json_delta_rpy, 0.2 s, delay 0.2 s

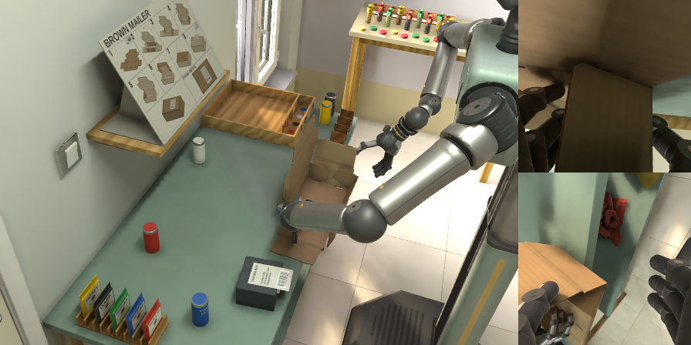R 344 -190 882, 54 22 -81, -76 -27 -59, 97, tips 0 -60 145, 23 55 146, 0 55 147, -23 55 147. L 511 78 833, 11 -82 -57, 99 16 -3, 49, tips 0 40 144, 23 -49 145, 0 -26 146, -23 -26 146. Base. Camera 242 1343 2023, 24 -74 -63, -94 -34 4

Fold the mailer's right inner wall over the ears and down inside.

{"right": {"position": {"x": 3.0, "y": 18.1, "z": 6.8}, "rotation": {"roll": -0.3, "pitch": 0.3, "yaw": -4.2}, "grip": 0.67, "thumb": {"thumb_x": 0.0, "thumb_y": 2.2, "thumb_z": 1.6}, "index": {"index_x": 0.0, "index_y": -5.7, "index_z": 0.8}, "middle": {"middle_x": 0.0, "middle_y": -4.0, "middle_z": 0.0}, "ring": {"ring_x": 0.0, "ring_y": -5.8, "ring_z": 0.8}}, "left": {"grip": 0.27}}
